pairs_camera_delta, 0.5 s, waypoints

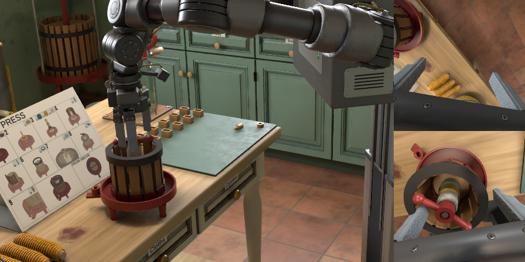R -172 10 1826, 6 92 39, 50 -36 78, 110. L -149 8 1511, 6 92 39, 12 38 -92, 110. Base. Camera 916, -6 -92 -39

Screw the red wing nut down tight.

R: position x=-1 y=+12 z=-29 rotation rx=+0.2 ry=-0.3 rz=+0.1 grip=-40 | L: position x=+0 y=+0 z=+0 | base forward=+1 left=+0 turn_left=-0.1
